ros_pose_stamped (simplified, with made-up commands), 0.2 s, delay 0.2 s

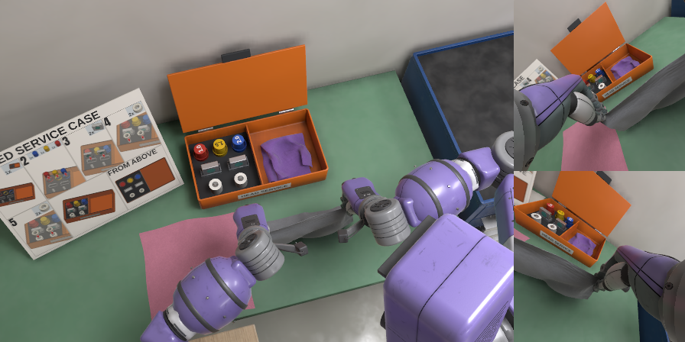R 388 -69 164, 0 0 -100, 99 -17 0, 0, tips 14 42 126, 25 50 126, 7 52 126, -10 43 56. L 418 144 163, 1 0 -100, -99 14 -1, 0, tips 15 -40 125, 22 -49 125, 4 -47 125, -12 -47 121. Base. Camera 69 255 1300, 39 -13 -91, -38 -93 -3
right_pose: {position: {x: 0.3883, y: -0.0692, z: 0.1639}, orientation: {x: -0.764, y: -0.645, z: 0.002, w: 0.001}}
right_gripper: {position: 0.0000}
right_thumb: {thumb_x: 0.0140, thumb_y: 0.0419, thumb_z: 0.1257}
right_index: {index_x: 0.0250, index_y: 0.0497, index_z: 0.1256}
right_middle: {middle_x: 0.0069, middle_y: 0.0521, middle_z: 0.1258}
right_ring: {ring_x: -0.0103, ring_y: 0.0429, ring_z: 0.0556}
left_pose: {position: {x: 0.4185, y: 0.1445, z: 0.1635}, orientation: {x: -0.655, y: 0.756, z: -0.004, w: 0.002}}
left_gripper: {position: 0.0000}
left_thumb: {thumb_x: 0.0148, thumb_y: -0.0404, thumb_z: 0.1246}
left_index: {index_x: 0.0221, index_y: -0.0493, index_z: 0.1253}
left_middle: {middle_x: 0.0042, middle_y: -0.0470, middle_z: 0.1250}
left_ring: {ring_x: -0.0125, ring_y: -0.0467, ring_z: 0.1215}
base: {forward: 0.0000, left: 0.0000, turn_left: 0.000}

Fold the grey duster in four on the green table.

right_pose: {position: {x: 0.3682, y: -0.0667, z: 0.1330}, orientation: {x: -0.754, y: -0.657, z: 0.001, w: 0.000}}
right_thumb: {thumb_x: 0.0168, thumb_y: 0.0636, thumb_z: 0.1180}
right_index: {index_x: 0.0214, index_y: 0.0406, index_z: 0.1221}
right_middle: {middle_x: 0.0059, middle_y: 0.0435, middle_z: 0.1217}
right_ring: {ring_x: -0.0103, ring_y: 0.0427, ring_z: 0.0558}
left_pose: {position: {x: 0.3984, y: 0.1479, z: 0.1321}, orientation: {x: -0.655, y: 0.755, z: -0.003, w: 0.001}}
left_gripper: {position: 0.0005}
left_thumb: {thumb_x: 0.0169, thumb_y: -0.0582, thumb_z: 0.1177}
left_index: {index_x: 0.0198, index_y: -0.0374, index_z: 0.1207}
left_middle: {middle_x: 0.0049, middle_y: -0.0422, middle_z: 0.1231}
base: {forward: 0.0001, left: -0.0002, turn_left: 0.000}
